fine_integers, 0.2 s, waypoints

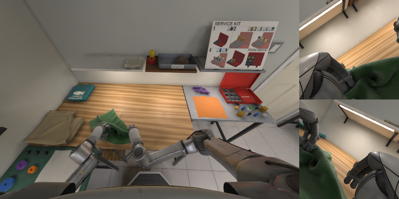R 430 137 31, 42 24 -87, 84 26 48, 39, tips 14 23 134, 25 79 136, 6 79 136, -11 79 131. L 445 309 30, 40 -10 -91, -91 9 -41, 24, tips 16 -32 133, 24 -73 135, 6 -72 135, -11 -68 131. Base. Head 0 48. Camera 130 1 737, 67 0 -74, 0 -100 0
43025,13692,3068,16654,23157,6811,3946,1402,2289,13416,2514,7850,13560,645,7860,13552,-1131,7944,13112,44514,30909,3037,-19023,21271,-5139,2400,1564,-3241,13337,2447,-7301,13473,634,-7221,13469,-1137,-6806,13128,0,0,0,-16,8392

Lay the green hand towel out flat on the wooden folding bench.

42720,10619,2787,16207,23585,6735,4669,1302,1482,13495,2510,7772,13557,642,7781,13547,-1128,7880,13107,44217,28073,2928,-19309,20861,-4832,2567,1497,-3103,13373,2445,-7311,13471,636,-7212,13469,-1140,-6800,13130,-1,2,2,71,8311
